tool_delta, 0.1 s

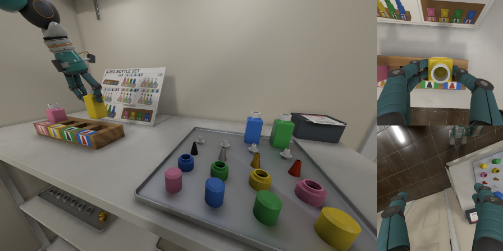R 429 -161 -66, 1 100 0, -78 0 63, 126, tips 0 -75 146, 12 74 147, -12 74 147. L -345 62 460, 12 95 29, 94 -1 -35, 39, tips 0 28 145, 12 -27 146, -12 -27 147. Base. Head 39 20. Camera 206, 0 34 94, 100 0 0

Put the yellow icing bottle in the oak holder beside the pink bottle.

R500500500i500500500m500500500 L486452492500500500485t500484495i500514496m500513497 B500500500
